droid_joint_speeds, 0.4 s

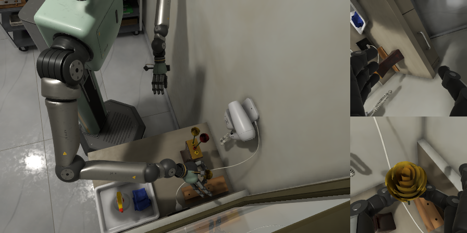R joints 15 50 -25 94 -22 -22 152, 685 -340 1020, 82 20 -54, 19 -98 -7, 0, tips 0 -11 129, 23 82 144, 0 7 130, -23 87 141. L joints 51 62 -110 127 -1 -24 17, 356 81 942, 33 -63 -71, 19 78 -60, 94, tips 0 57 145, 23 -55 147, 0 -55 147, -23 -55 146. Torso joints 904. Base. Camera 445 -581 2064, 2 42 -91, 96 26 14

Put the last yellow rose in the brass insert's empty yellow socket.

[0.19, 0.17, 0.00, -0.09, -0.53, 0.67, -0.04, 1.00, 0.000, 0.000, 0.000, 0.000, -0.008, 0.003, 0.000, 0.000, 0.000, 0.000, -0.020, 0.009, 0.00, 0.00, 0.00, -0.01, 0.00, 0.00, 0.00, 0.24, 0.000, 0.000, 0.000, 0.000, 0.000, 0.000, 0.000, 0.000, 0.000, 0.000, 0.000, 0.000, 0.002, 0.000, 0.000, 0.000]
